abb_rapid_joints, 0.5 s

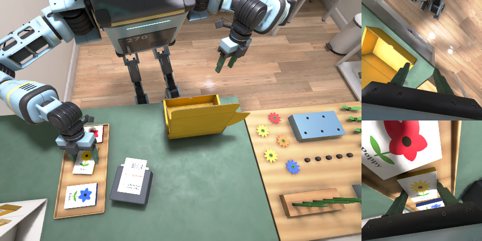R joints 110 69 -86 116 -123 77 -107, 538 -381 23, 42 -17 -89, 36 93 0, 74. L joints 114 61 -57 131 -78 101 -95, 397 241 171, 9 -16 -98, -24 95 -18, 60. Torso joints 331. Base. Camera 785 -102 707, -38 17 -91, 33 94 4
T_ROB_R: MoveAbsJ [110.5,69.0,-86.0,116.3,-122.6,76.6,-107.3], vmax, fine, tool0;
T_ROB_R: g_MoveTo 73.5;
T_ROB_L: MoveAbsJ [114.2,61.4,-57.1,130.7,-77.5,101.3,-95.0], vmax, fine, tool0;
T_ROB_L: g_MoveTo 60.0;
Set_torso [330.9];
Set_base [0.0,0.0,0.0];

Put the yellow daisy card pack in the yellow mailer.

T_ROB_R: MoveAbsJ [118.8,66.8,-83.5,122.2,-115.5,86.4,-104.7], vmax, fine, tool0;
T_ROB_R: g_MoveTo 71.0;
T_ROB_L: MoveAbsJ [114.3,61.4,-57.0,130.6,-77.4,101.4,-95.0], vmax, fine, tool0;
Set_torso [329.8];
